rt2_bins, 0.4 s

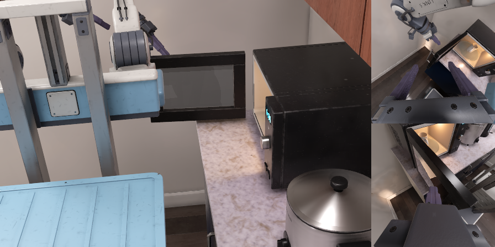R 713 -282 273, -48 -58 -66, -76 65 -1, 0. L 628 -59 424, 32 -67 -67, -66 -67 36, 80. Camera -1044 -291 975, 87 -2 -50, -7 -100 -7

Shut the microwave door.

0 98 131 126 128 129 126 255 128 128 128 128 128 128 0
